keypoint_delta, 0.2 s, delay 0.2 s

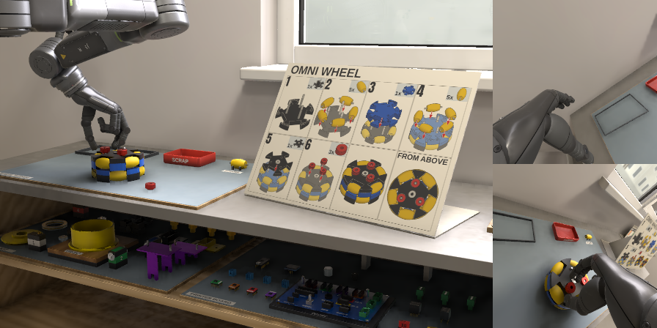R -321 276 1431, -1 100 0, 95 1 30, 31, tips 15 23 125, 24 69 125, 6 69 125, -10 40 64, -21 38 58. L -443 77 1668, 0 100 0, -48 0 -88, 96, tips 15 12 123, 21 -106 124, 4 -106 125, -13 -107 122, -28 -104 102. Base. Camera 361, 0 22 98, 100 1 0

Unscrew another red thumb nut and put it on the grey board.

R498501500512500543492499460t499499499i500500500m500500500r500500501l500501501 L500500500499500500499500500 B500500500
